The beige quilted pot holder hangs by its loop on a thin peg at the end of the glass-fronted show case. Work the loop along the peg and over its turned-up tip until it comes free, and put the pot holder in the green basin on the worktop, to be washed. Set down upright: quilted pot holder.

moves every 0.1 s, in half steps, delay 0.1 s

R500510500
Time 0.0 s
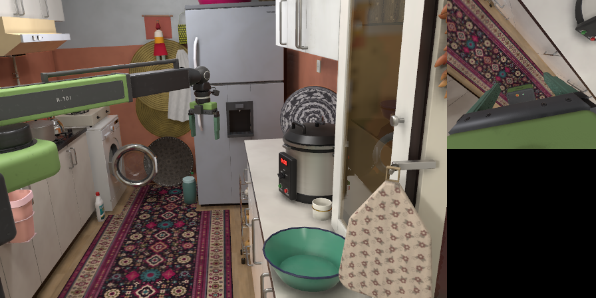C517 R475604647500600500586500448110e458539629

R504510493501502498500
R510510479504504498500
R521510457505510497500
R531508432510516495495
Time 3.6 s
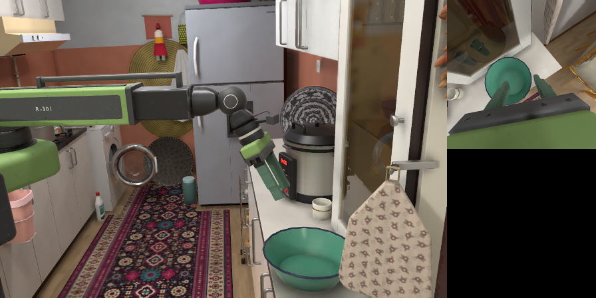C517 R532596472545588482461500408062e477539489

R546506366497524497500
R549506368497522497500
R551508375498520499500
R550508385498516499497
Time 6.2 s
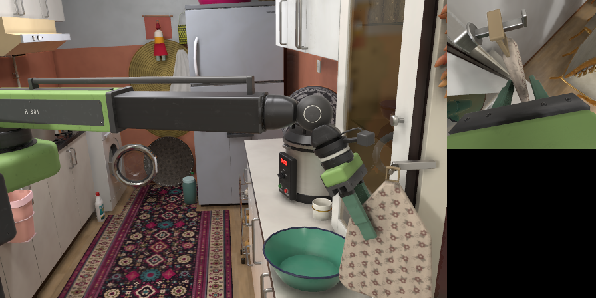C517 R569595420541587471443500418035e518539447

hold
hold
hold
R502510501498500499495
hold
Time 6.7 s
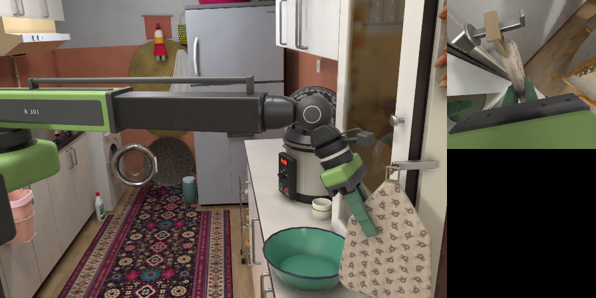C517 R569595420541587472443500418016e518539447

hold
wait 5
R503506497498500499500
R505502494495500496500
R506496490494500492500
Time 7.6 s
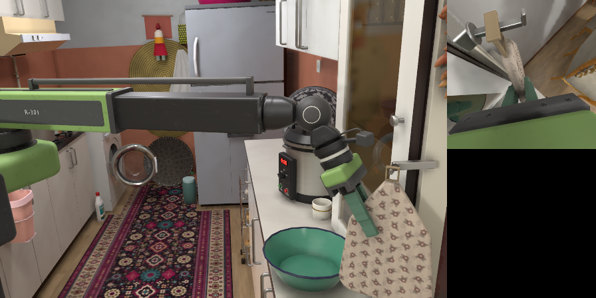C517 R569595420541586471443500418016e517539447

R505494488494500492500
R502494486494500492500
R499498483495500493500
R493504481
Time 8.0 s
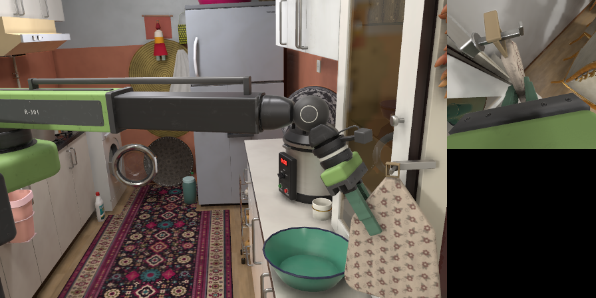C517 R570593418545584468443500418016e516539447

R487506476
R481508473
R479508472
R479510472
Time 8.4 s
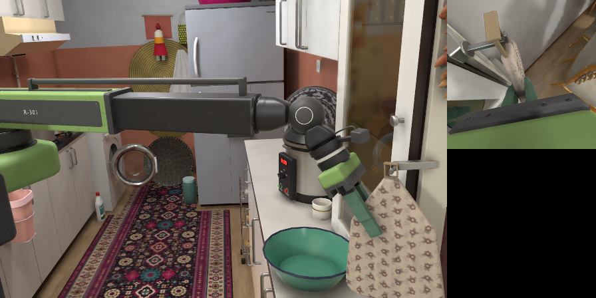C517 R568593414547582467443500418016e513539445

R481510473
R487510481
hold
hold
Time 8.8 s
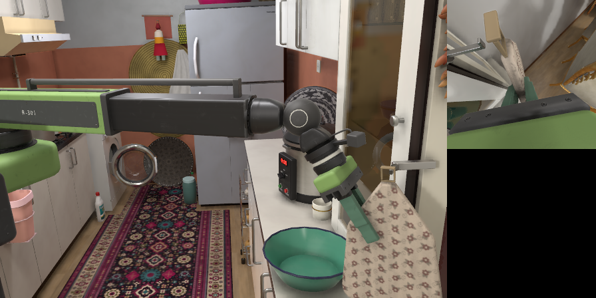C517 R565593410547582467443500418016e510539441

R500508500
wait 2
R489508507
R473508516
R450510534500498500500
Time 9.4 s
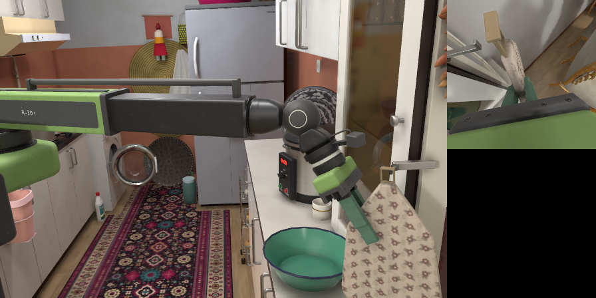C517 R564593410547582467443500418016e510539441

R432510552502498501500
R421512575502496501500
R418512593503494503500
R428514609502492504500
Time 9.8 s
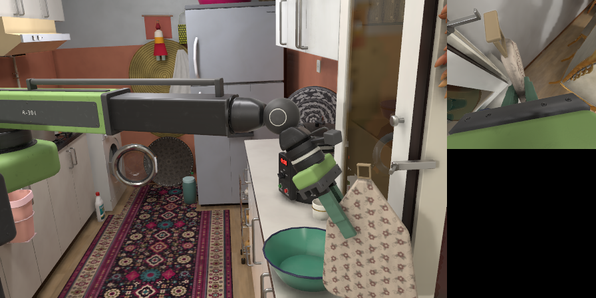C517 R554593417547582468444500417016e500539447

R439514621502492504500
R455516627502492504500
R468516633502492504500
R483516635503490503500
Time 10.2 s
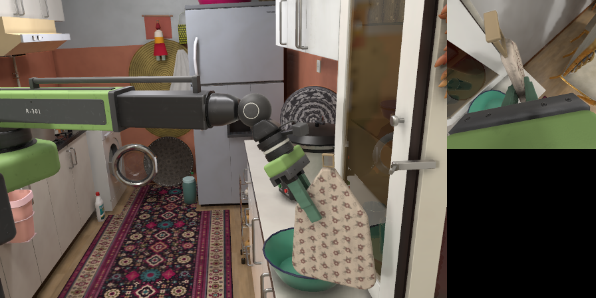C517 R543593436547583471447500415016e488538463

R491516637503490503500
R501516638503490503500
R510516637503490503500
R518516636503492503500
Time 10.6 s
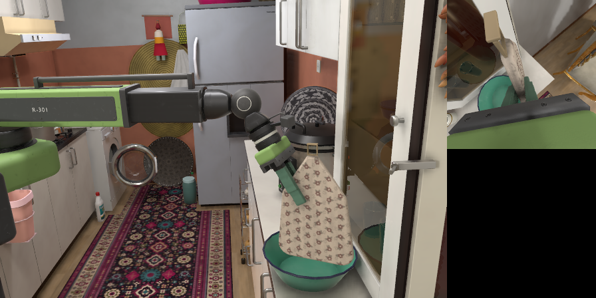C517 R541594459547585474452500412016e485538480

R524516633502492504500
R524514626500492503500
R526514614502492501500
R521512589502492501500
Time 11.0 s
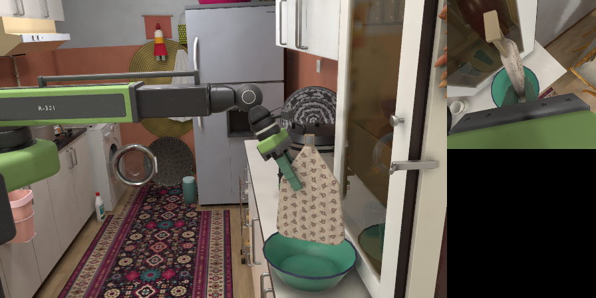C517 R544595481546586477456499410016e488538498

R518512562
R510512535
hold
hold
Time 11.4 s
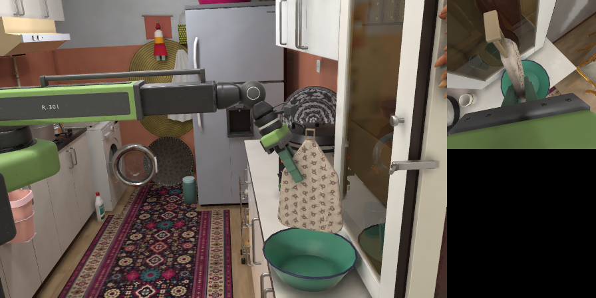C517 R547595493546586479459500409016e491538507

hold
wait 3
R500516500e498506499
R500528500e498520499
R500546500e498536499
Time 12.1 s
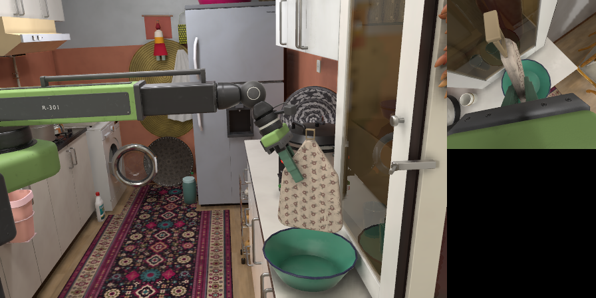C517 R547595494546586479459500409016e491539508

R500562500e501548498
R500576500e505556497
R500580500e508558496
R500580500e507558495
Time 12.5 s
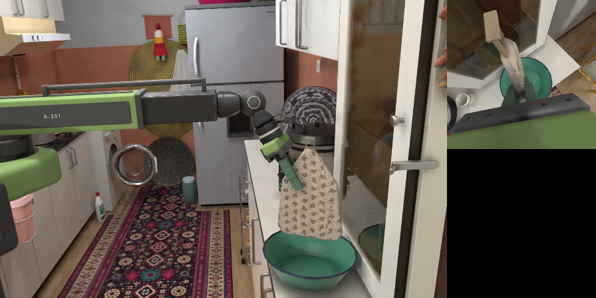C517 R547601494546586479459500409016e491546508

R500578500e504558498
R500576500e501558498
R500574500e500558500
R500576500e501558498
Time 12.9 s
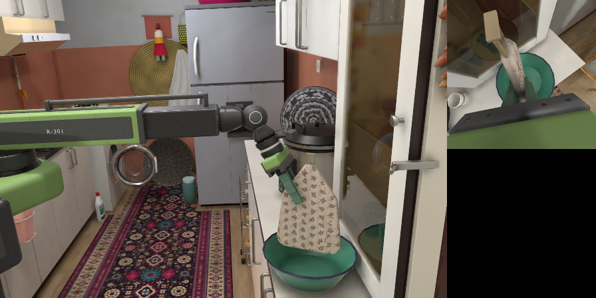C517 R547613494545587480459500409016e492556507

R500576500e500558500
R502576501e501558498
R502570501e497558500
R500558500e492554504
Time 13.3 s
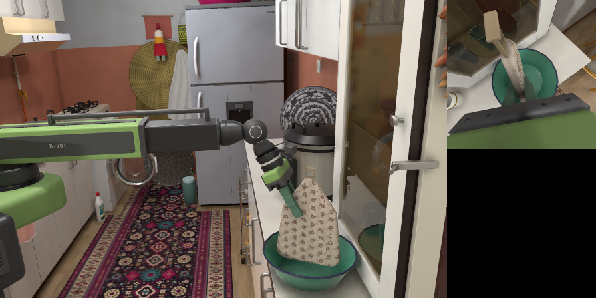C517 R547623494545587480459500409016e492566507

R499542502e490536502
hold
hold
hold
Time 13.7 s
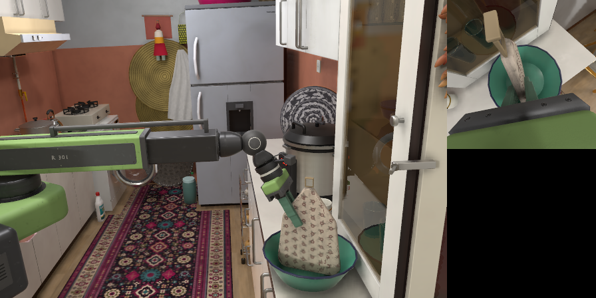C517 R547629494546586479459500409016e491573508

R503512500500500500510
R501512498500500500503
R501510498500500500540
R500508500500500500540
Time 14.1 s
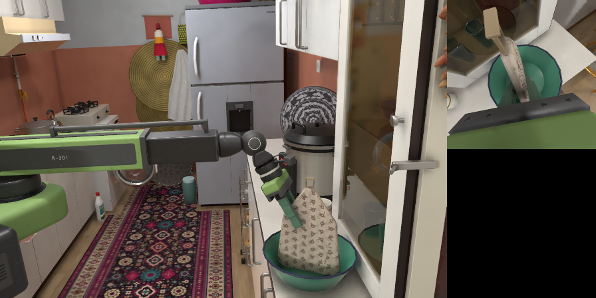C517 R547630494546586479459500409020e491573508

R500508500500500500540
R502510501500500500528
hold
hold
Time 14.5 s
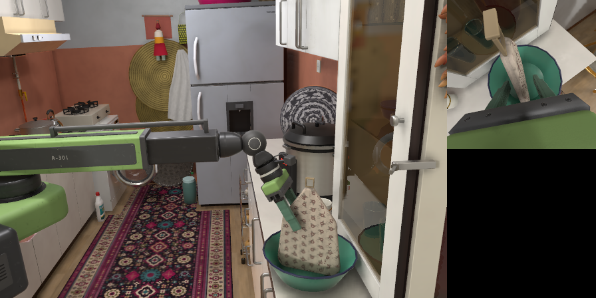C517 R547630494546586479459500409065e491573508

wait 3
R497510500
R488510505
R475510511
R452510522
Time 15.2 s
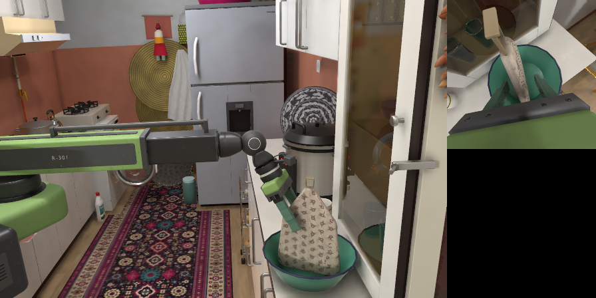C517 R547630494546586479459500409065e491573508

R432510531500500500503
R411510543
R400510546500500500504
R400510546
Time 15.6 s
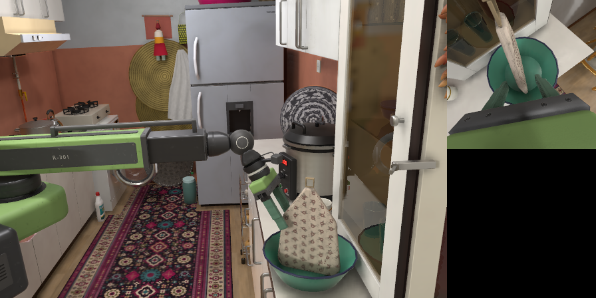C517 R537630498546586479459500409068e481573511

R408510543
R427510533
R448512524
R473512514
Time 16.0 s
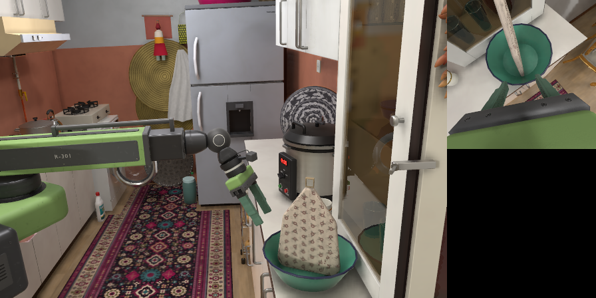C517 R521629505547586479459500409069e465573517

hold
hold
R499510502
hold
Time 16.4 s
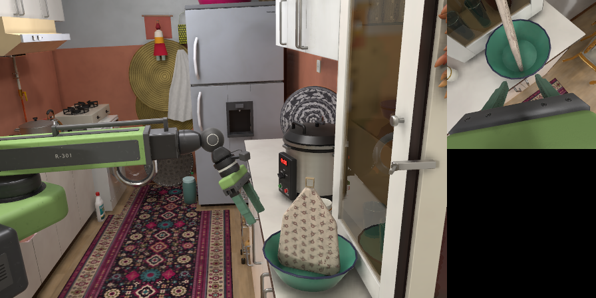C517 R517630507546586479459500409069e462573518

hold
R500510500
hold
hold
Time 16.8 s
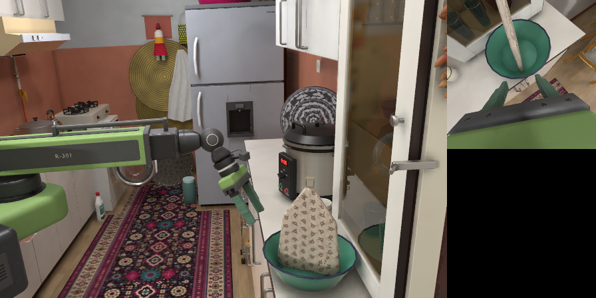C517 R517630507546586479459500409069e461573519

hold
hold
hold
hold
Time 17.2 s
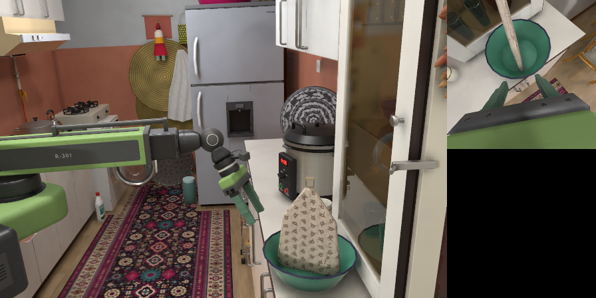C517 R517630507546586479459500409069e461573518

done
